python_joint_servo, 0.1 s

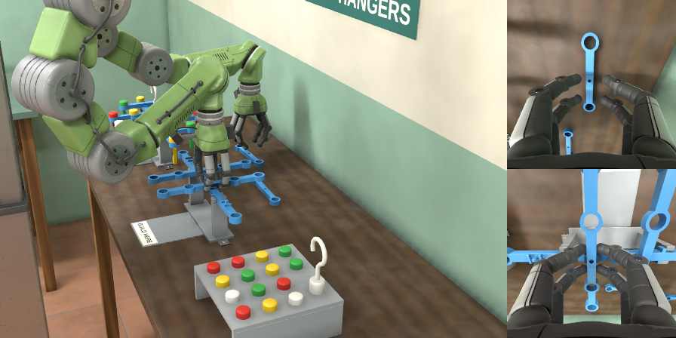R joints -29 -31 48 95 121 147 58, 338 -57 940, 0 0 -100, -2 100 0, 12, tips 19 -14 145, 18 14 146, -18 14 146, -18 -14 146. L joints 12 21 23 48 144 112 -45, 578 305 869, 0 0 -100, 100 6 0, 30, tips 19 23 146, 18 -23 146, -18 -23 147, -18 23 147. Torso joints 818. Base. Camera -82 -1334 1584, 34 84 -41, 92 -38 0
right.servo_j([-0.502, -0.549, 0.846, 1.657, 2.108, 2.560, 1.019])
right.gripper.move(0.012)
right.move_thumb(0.019, -0.014, 0.145)
right.move_index(0.018, 0.014, 0.146)
right.move_middle(-0.018, 0.014, 0.146)
right.move_ring(-0.018, -0.014, 0.146)
left.servo_j([0.213, 0.365, 0.394, 0.837, 2.508, 1.949, -0.784])
left.gripper.move(0.030)
left.move_thumb(0.019, 0.023, 0.146)
left.move_index(0.018, -0.023, 0.146)
left.move_middle(-0.018, -0.023, 0.147)
left.move_ring(-0.018, 0.023, 0.147)
torso.move(0.818)
base.move(0.000, 0.000, 0.000)

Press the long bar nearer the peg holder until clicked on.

right.servo_j([-0.502, -0.562, 0.877, 1.651, 2.085, 2.588, 0.995])
right.gripper.move(0.020)
right.move_thumb(0.019, -0.020, 0.145)
right.move_index(0.018, 0.020, 0.146)
right.move_middle(-0.018, 0.020, 0.146)
right.move_ring(-0.018, -0.020, 0.146)
left.servo_j([0.213, 0.365, 0.384, 0.839, 2.518, 1.929, -0.774])
left.move_index(0.018, -0.023, 0.147)
left.move_ring(-0.018, 0.024, 0.146)
